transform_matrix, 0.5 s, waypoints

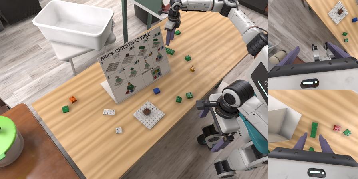R 374 -591 102, -1 2 -100, -62 -79 -1, 55. L 420 131 289, 0 0 -100, 0 -100 0, 128. Base. Camera 738 399 1001, -7 -57 -82, -99 13 0
right matrix: 0.787 -0.617 -0.009 0.374 -0.616 -0.787 0.018 -0.591 -0.018 -0.008 -1.000 0.102; gripper: 0.055
left matrix: 1.000 0.001 0.001 0.420 0.001 -1.000 -0.001 0.131 0.001 0.001 -1.000 0.289; gripper: 0.128
base: 0.000 0.000 0.000

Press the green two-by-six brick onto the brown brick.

right matrix: 0.782 -0.624 -0.002 0.377 -0.624 -0.782 0.000 -0.597 -0.002 0.001 -1.000 0.051
left matrix: 1.000 0.001 0.000 0.420 0.001 -1.000 -0.001 0.132 0.000 0.001 -1.000 0.289
